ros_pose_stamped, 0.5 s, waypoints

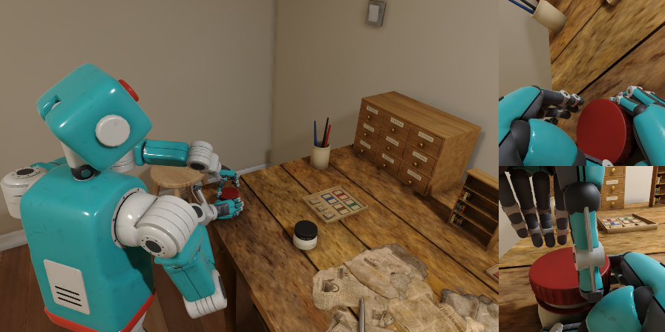R 409 -112 781, 85 22 -48, 32 -94 13, 53, tips 11 0 82, 14 62 83, 2 63 83, -8 62 80, -18 59 71. L 407 -111 824, -1 1 -100, -90 44 1, 63, tips 10 6 82, 13 -67 83, 2 -68 83, -8 -68 81, -18 -65 70. Camera -308 -426 1403, 80 28 -54, 33 -95 -1
right_pose: {position: {x: 0.4093, y: -0.1116, z: 0.7812}, orientation: {x: -0.843, y: -0.175, z: -0.508, w: 0.027}}
right_gripper: {position: 0.0525}
right_thumb: {thumb_x: 0.0112, thumb_y: 0.0001, thumb_z: 0.0821}
right_index: {index_x: 0.0138, index_y: 0.0622, index_z: 0.0831}
right_middle: {middle_x: 0.0023, middle_y: 0.0629, middle_z: 0.0829}
right_ring: {ring_x: -0.0077, ring_y: 0.0619, ring_z: 0.0801}
right_little: {little_x: -0.0184, little_y: 0.0595, little_z: 0.0714}
left_pose: {position: {x: 0.4071, y: -0.1114, z: 0.8239}, orientation: {x: -0.528, y: 0.849, z: 0.006, w: 0.000}}
left_gripper: {position: 0.0633}
left_thumb: {thumb_x: 0.0095, thumb_y: 0.0056, thumb_z: 0.0819}
left_index: {index_x: 0.0132, index_y: -0.0673, index_z: 0.0828}
left_middle: {middle_x: 0.0023, middle_y: -0.0679, middle_z: 0.0831}
left_ring: {ring_x: -0.0081, ring_y: -0.0681, ring_z: 0.0806}
left_little: {little_x: -0.0178, little_y: -0.0649, little_z: 0.0695}

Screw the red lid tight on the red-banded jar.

right_pose: {position: {x: 0.4099, y: -0.1117, z: 0.7803}, orientation: {x: -0.843, y: -0.175, z: -0.507, w: 0.027}}
right_gripper: {position: 0.0379}
right_thumb: {thumb_x: 0.0100, thumb_y: 0.0242, thumb_z: 0.0800}
right_index: {index_x: 0.0137, index_y: 0.0503, index_z: 0.0839}
right_middle: {middle_x: 0.0028, middle_y: 0.0570, middle_z: 0.0828}
right_ring: {ring_x: -0.0083, ring_y: 0.0589, ring_z: 0.0806}
right_little: {little_x: -0.0185, little_y: 0.0593, little_z: 0.0715}
left_pose: {position: {x: 0.4064, y: -0.1130, z: 0.8112}, orientation: {x: -0.721, y: 0.693, z: 0.005, w: 0.002}}
left_gripper: {position: 0.0628}
left_thumb: {thumb_x: 0.0108, thumb_y: 0.0056, thumb_z: 0.0821}
left_index: {index_x: 0.0142, index_y: -0.0672, index_z: 0.0828}
left_middle: {middle_x: 0.0031, middle_y: -0.0686, middle_z: 0.0830}
left_ring: {ring_x: -0.0081, ring_y: -0.0683, ring_z: 0.0806}
left_little: {little_x: -0.0182, little_y: -0.0668, little_z: 0.0682}
